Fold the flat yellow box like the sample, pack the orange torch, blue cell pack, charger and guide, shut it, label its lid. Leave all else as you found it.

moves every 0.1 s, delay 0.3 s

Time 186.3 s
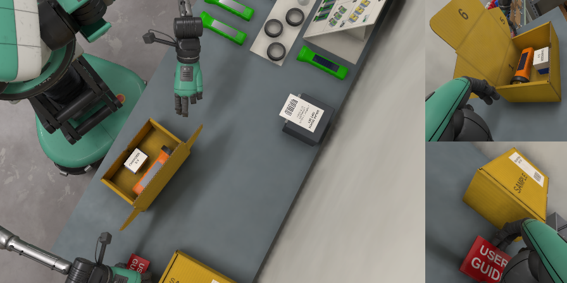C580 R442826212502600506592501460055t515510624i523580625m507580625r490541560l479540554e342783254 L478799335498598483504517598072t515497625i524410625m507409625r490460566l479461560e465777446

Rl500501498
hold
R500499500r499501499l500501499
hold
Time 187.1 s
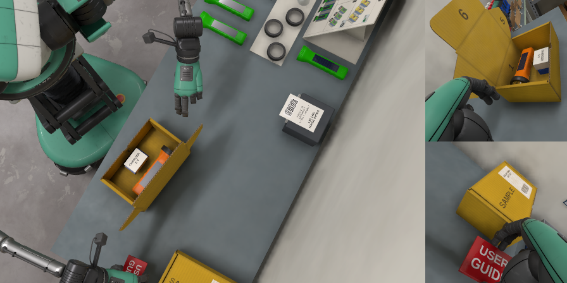C580 R442817212502600506592501460055t515510624i524580625m507580625r490542556l478542551e343779254 L478799335498598483504517598072t515497625i524410625m507409625r490460566l479461560e465777446

R485490515500492500500
R470480530500485500500
R460474539500480500500
R460475540500479500500e457496497
R462475540501479500500e463494499
R466472540501479501500e470493500
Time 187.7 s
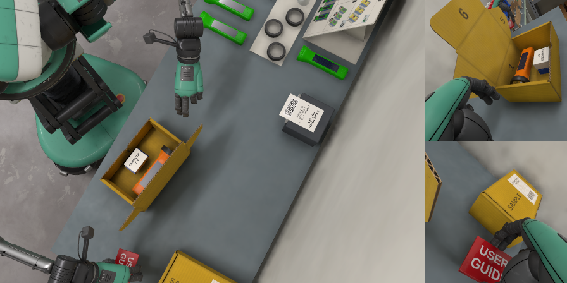C580 R433811222501600505597500476055t515510624i524580625m507580625r490542556l478542551e331779252 L478799335498598483504518598072t515497625i524410625m507409625r490460566l479461560e465777446

R475468540501479501500e484491500
R485465540501479501500
R497465541501479500500
R505471542501479500500
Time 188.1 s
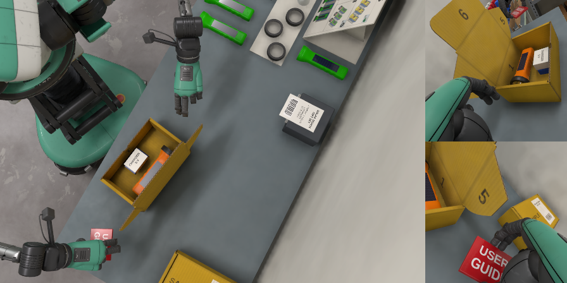C580 R419799239499600505600500507055t515510624i524580625m507580625r490542556l478542551e319777252 L478799335498598483504517598072t515497625i524410625m507409625r490460566l479461560e465777446

R514485543500479501500
R520500544500479501500
R525515545500479501500
R528522545501479500500t502513499m499494499r500501499e533509503
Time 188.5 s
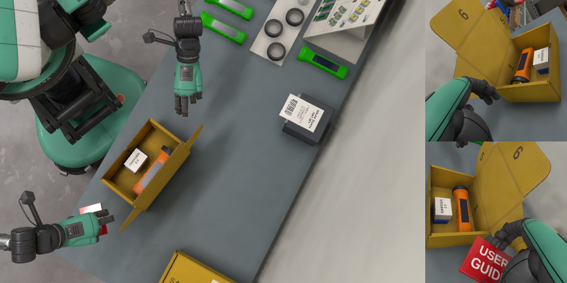C580 R421789254498600505595500532055t515510624i524580625m507580625r490542556l478542551e324774252 L478799335498598483504518598072t515497625i524410625m507409625r490460566l479461560e465777446

R529525545501479500500e535509505
R529526546501480499500e537510507
R529527546500480500500e539512510
R528528544500481500500e538512512
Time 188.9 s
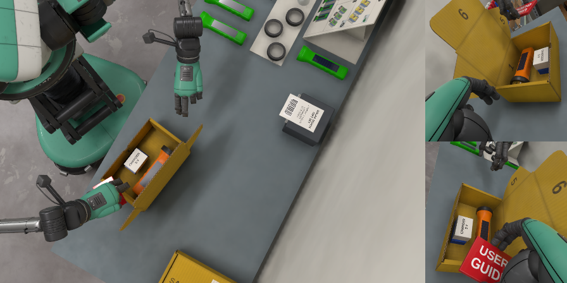C580 R434798274496600505579501561055t516510624i524580625m506580625r490543556l478542551e338777253 L478799335498598483504517598072t515497625i524410625m507409625r490460566l479461560e465777446

R522533534500485499500e529514512
R514540523500490499500
R506534510500495499500t500513499m500494499
R501523504t500509500i499496500m500496500
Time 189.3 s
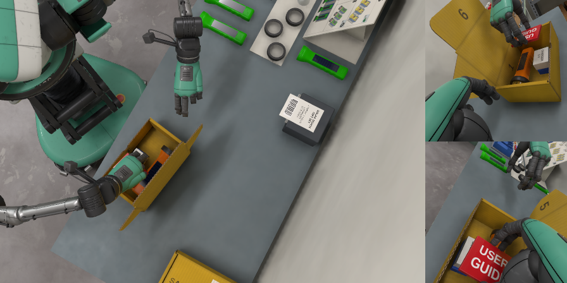C580 R444811289495600504563500578055t516510624i524580625m506580625r490543556l478542551e352782257 L479799335498598483504518598072t515497625i524410625m507409625r490460566l479461560e465777446

R500511499t500503500i500498500m500498500
R500506500t500499500i500501500m500501500
Rt500499500i500501500
Rt500499500i500502500m500502500
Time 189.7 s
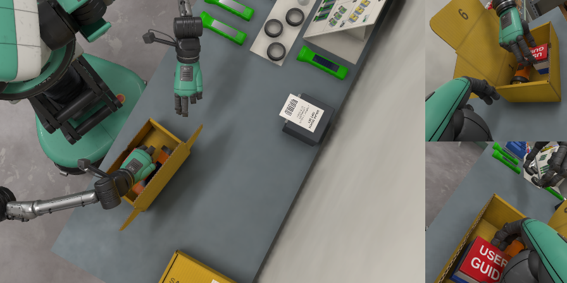C580 R445819291495600504561500580056t516510625i524581626m506581626r490543556l478542551e354787258 L478799335498598483504517598072t515497625i524410625m507409625r490460566l479461560e465776446

Rt500498500i500503500m500503500
R499498500t500495500i500507500m500507500r500499501l500499501
R500493500t500493500i500508500m500508500r500499502l501498503
R499486499t500496500r500498506l500498505
R496475495501503499500r500499504l500499503
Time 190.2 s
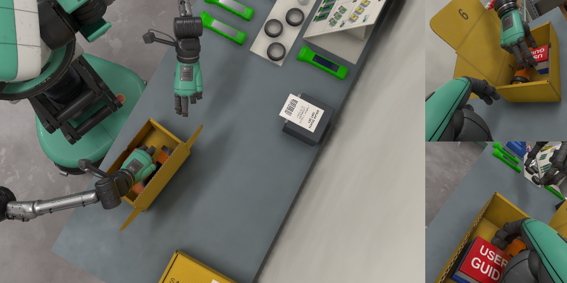C580 R445820291495600504561500580064t516506624i524585626m506585625r490543556l478541551e353787258 L478799335498598483504517598072t515497625i524410625m507409625r490460566l479461560e465777446

R491467490502506497500t499501500l500500502
R483470481503511494500r500500502l501500502e469492488
R477480475503515492500
R474486471504518491500r500500502
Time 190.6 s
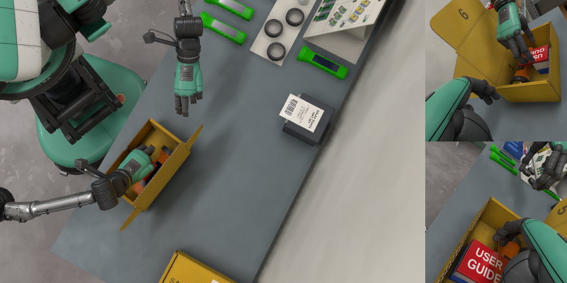C580 R443809288498600505565497576073t515503624i524591626m506591625r490541561l478539555e351784257 L478799335498598483504518598072t515497625i524410625m507409625r490460566l479461560e465776446

R474488472505518491500r500500502l500500502
R476489473505517491500r500500502
R477491474504517491500r500500502l500500502
R477492474504517491500r500500502
